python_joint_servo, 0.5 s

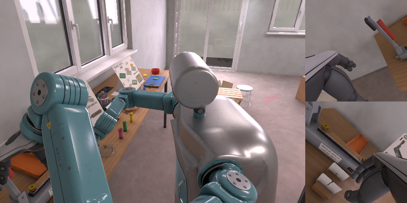R joints 94 39 -85 118 -131 101 -81, 522 -174 124, 0 0 -100, 91 -42 0, 30, tips 15 24 124, 21 69 125, 4 69 125. L joints 116 40 -54 96 74 -112 48, 524 224 412, 0 0 -100, -100 0 0, 96, tips 15 12 123, 21 -106 124, 4 -106 125. Torso joints 235. Base. Camera 296 557 741, -8 -90 -43, -100 9 -1
right.servo_j([1.646, 0.687, -1.484, 2.067, -2.285, 1.758, -1.413])
right.gripper.move(0.030)
right.move_thumb(0.015, 0.024, 0.124)
right.move_index(0.021, 0.069, 0.125)
right.move_middle(0.004, 0.069, 0.125)
left.servo_j([2.017, 0.690, -0.940, 1.674, 1.293, -1.961, 0.837])
left.gripper.move(0.096)
left.move_thumb(0.015, 0.012, 0.123)
left.move_index(0.021, -0.106, 0.124)
left.move_middle(0.004, -0.106, 0.125)
torso.move(0.235)
base.move(0.000, 0.000, 0.000)

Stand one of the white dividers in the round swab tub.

right.servo_j([1.615, 0.655, -1.510, 2.027, -2.326, 1.737, -1.394])
right.gripper.move(0.021)
right.move_thumb(0.015, 0.029, 0.124)
right.move_index(0.021, 0.065, 0.125)
right.move_middle(0.004, 0.064, 0.125)
